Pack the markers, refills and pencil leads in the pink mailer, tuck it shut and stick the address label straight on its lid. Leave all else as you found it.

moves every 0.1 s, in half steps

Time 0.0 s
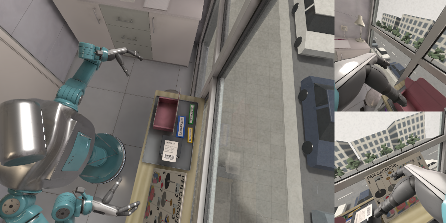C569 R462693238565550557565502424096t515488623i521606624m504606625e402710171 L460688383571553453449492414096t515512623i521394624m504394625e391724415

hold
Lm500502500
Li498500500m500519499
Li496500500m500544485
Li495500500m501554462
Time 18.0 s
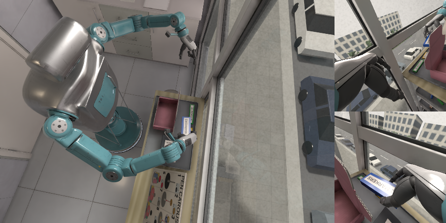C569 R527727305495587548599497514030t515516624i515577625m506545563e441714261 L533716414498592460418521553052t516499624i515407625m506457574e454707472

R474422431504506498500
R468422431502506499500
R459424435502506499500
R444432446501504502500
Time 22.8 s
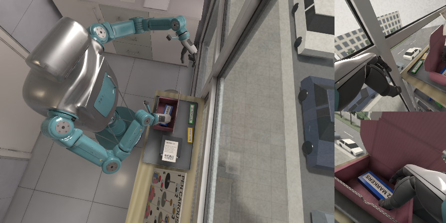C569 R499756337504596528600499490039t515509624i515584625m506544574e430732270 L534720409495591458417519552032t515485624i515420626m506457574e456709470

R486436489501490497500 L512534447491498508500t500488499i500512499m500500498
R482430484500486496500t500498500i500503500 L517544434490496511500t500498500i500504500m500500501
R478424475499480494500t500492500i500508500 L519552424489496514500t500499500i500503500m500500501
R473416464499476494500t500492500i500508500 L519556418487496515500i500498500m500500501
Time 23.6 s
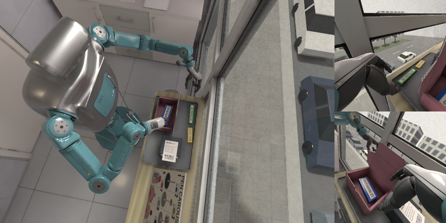C569 R490725319505595530596487524052t515501624i515592625m506543574e426718249 L541742376479579442411509545027t515483624i515424625m506457574e466720447

R507456412501468487500 L518558427487496516500
R519464409502468488500 L516554436487496516500
R526472415503472488500 L513550449491496515500
R530476424503476488500 L510546463492498512500
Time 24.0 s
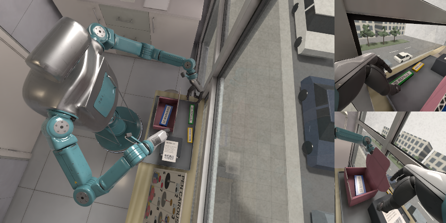C569 R494718300508594532587478544052t515501624i515592625m506543574e416709238 L544753363471571436410502543027t515483624i515424625m506457574e469722433

R527484436502480488500 L505542481495498509500
R523486447500484491500 L503536492
R518490457501488493500 L501520497
R515492465501490493500 L500506500
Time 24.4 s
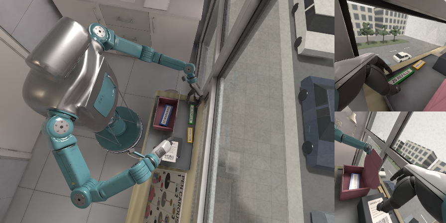C569 R499715289510593535580472553052t515501624i515592625m506543574e415707236 L544759361470569434409500542027t515483624i515424625m506457574e470723428

R512496473499492494500
R510496478500494496500
hold
R503498497
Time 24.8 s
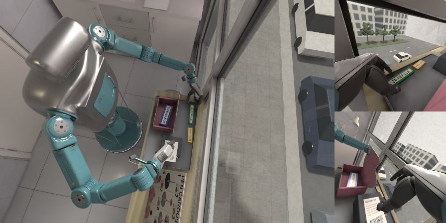C569 R501714286511593535577469556052t515501624i515592625m506543574e416707236 L544759362470569434409500542027t515483624i515424625m506457574e470723428

R500500500
hold
L500502500
L500508496498500501500t500495500i500504500m500500499
L500516489494500502500t500499500i500501500m500499500
L501524487t500496500i500504500m500500499
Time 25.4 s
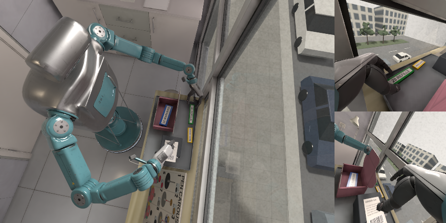C569 R501714286511593535577469556052t515501624i515592625m506543574e416707236 L544760360469568433409500542024t516480624i515426625m506456574e470723426

L502528488496500502500t500501500i500499500m500500501
L501524493
L501520497
L500512500
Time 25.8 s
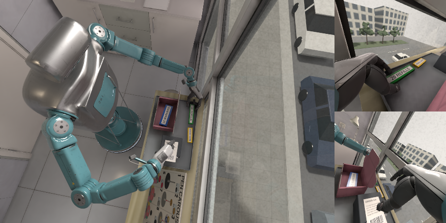C569 R501714286511593535577469556052t515501624i515592625m506543574e416707236 L544766359469566432409500542025t515481624i515425625m506456575e470723423

L500508500t500498500i500502500
L500506500t500492500i500508500
L500504500t500488500i500511500
Lt500498500i500502500m500500499
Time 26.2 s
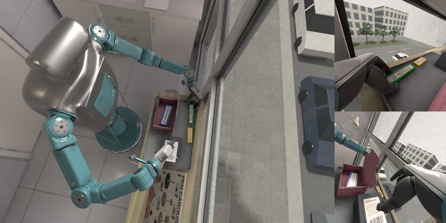C569 R501714286511593535577469556052t515501624i515592625m506543574e416707236 L544767359469566432409500542017t516475624i515431626m506456575e471723422

Lt500495499i501505499m500500498
Lt500491497i501509497m500500497
Lt500490497i501510497m500500497
Lt501489497i501512497m500500497
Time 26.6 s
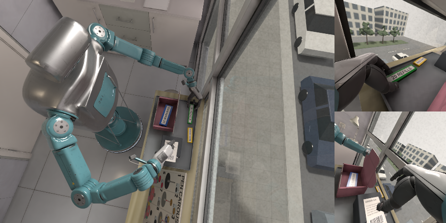C569 R501714286511593535577469556052t515501624i515592625m506543574e416707236 L544767359469566432409500542015t515474624i516432625m506456572e471723422

Lt501489498i501511498m500500497
Lm500500497
Lm500500497
hold
Lm500500497
hold
Lm500500497
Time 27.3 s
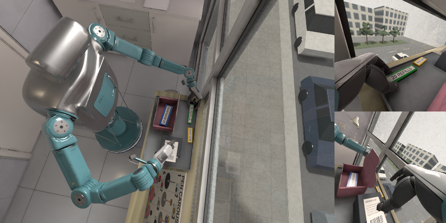C569 R501714286511593535577469556052t515501624i515592625m506543574e416707236 L544767359469566432409500542015t515474624i515432625m506456565e471723422

hold
hold
L503488503m500499499
L508476508
L510468518
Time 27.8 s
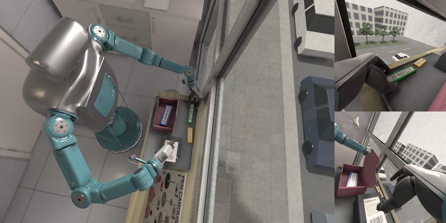C569 R501714286511593535577469556052t515501624i515592625m506543574e416707236 L545765360469567432409500542015t515474624i515432625m506455563e471722423

L507470525
L503474531502500499500
L501478532502498499500
L500480535
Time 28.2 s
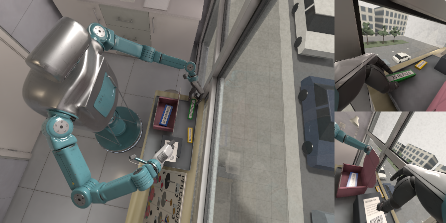C569 R501714286511593535577469556052t515501624i515592625m506543574e416707236 L546759366469567433409500541014t515473624i515432625m506455563e471722428

L499480538503498501500
L502478545
L497478549502500499500
L495474559502500499500
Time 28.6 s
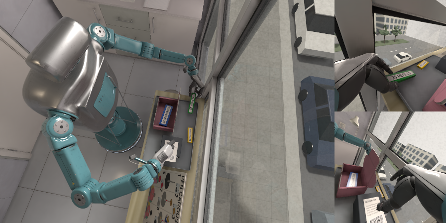C569 R501714286511593535577469556052t515501624i515592625m506543574e416707236 L546754375470568433409500541014t515473624i515432625m506455563e469722435

L493470569504498500500
L491466574e484488559
L488468573503498501500
L487474565504498500500
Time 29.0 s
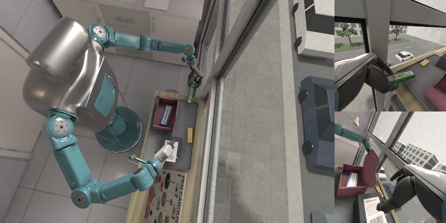C569 R501714286511593535577469556052t515501624i515592625m506543574e416707236 L544748390471570435408498539014t515473624i515432625m506455563e466720447

L487478551
L492486527
L498494510
hold
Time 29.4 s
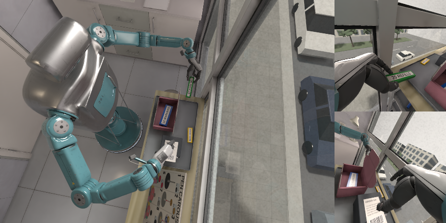C569 R501714286511593535577469556052t515501624i515592625m506543574e416707236 L542745397472571436408498539014t515473624i515432625m506455563e464719452

hold
L482496508502500499500
L461490515506502499500
L443484520508502499500
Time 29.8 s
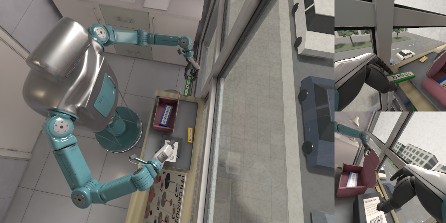C569 R501714286511593535577469556052t515501624i515592625m506543574e416707236 L537743399472573438408497539014t515473624i515432625m506455563e461719456

L433478521508502499500
L424472516511502500500
L418466507511502500500
L417456490510500498500
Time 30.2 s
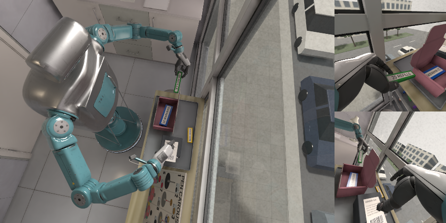C569 R501714286511593535577469556052t515501624i515592625m506543574e416707236 L520737402472578444408496539014t515473624i515432625m506455563e450718468

L421450469507500497500
L432450444507498497500
L446458425506496498500
L457470412505496496500
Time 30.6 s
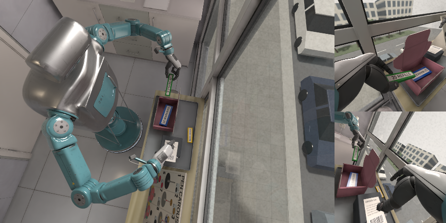C569 R501714286511593535577469556052t515501624i515592625m506543574e416707236 L507728389476582448407496537014t515473624i515432625m506455563e447715472

L465484404504494494500
L474496400504494494500
L480506400505494496500
L484514404507494495500
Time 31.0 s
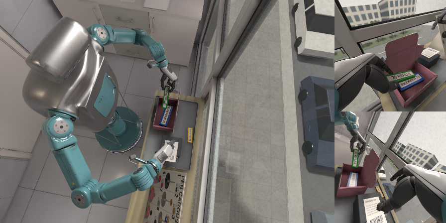C569 R501714286511593535577470556052t515501624i515592625m506543574e416707236 L502728371481584450406498533014t515473624i515432625m506455563e456721460

L485520411507494495500
L489526424505496496500
L493532440503496497500
L496536460503496497500
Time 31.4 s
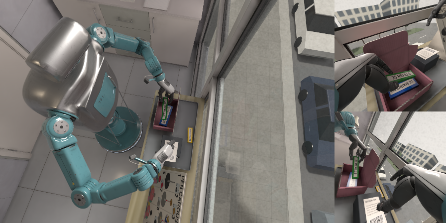C569 R501714286511593535577470556052t515501624i515592625m506543574e416707236 L500734353485587453404500530014t515473624i515432625m506455563e461727445

L498538479
L499532492
L499524498
L500514500
